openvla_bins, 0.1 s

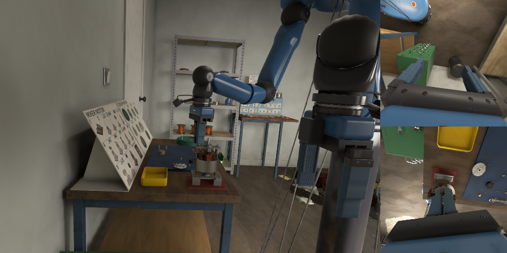R 31 49 858, -6 98 17, -40 -18 90, 9. L 210 102 377, -6 98 16, 7 17 -98, 94. Base. Camera 350, 6 -98 -16

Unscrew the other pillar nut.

128 128 128 128 128 128 65 128 128 128 128 128 128 255 128 128 128
